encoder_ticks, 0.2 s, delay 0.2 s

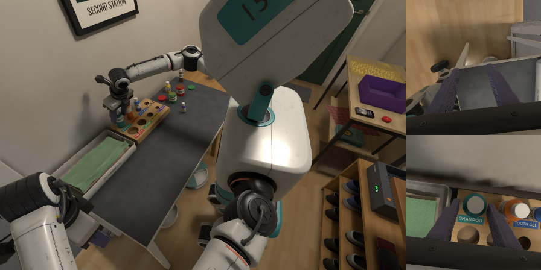R joints 98 20 -100 69 80 -76 63, 658 -146 101, 37 -8 -93, -23 -97 0, 52. L joints 105 67 -85 107 -79 105 -62, 413 343 179, 0 0 -100, 97 -23 0, 52. Torso joints 343. Base. Camera 136 394 728, 12 -65 -75, -97 -24 5
3165,2280,914,2828,2958,1185,2768,52,3237,2813,1079,3266,1149,3246,1346,52,343,0,0,2048

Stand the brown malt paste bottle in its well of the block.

3221,2343,914,2997,2971,1139,2862,47,3239,2813,1079,3265,1150,3248,1346,52,342,0,0,2048
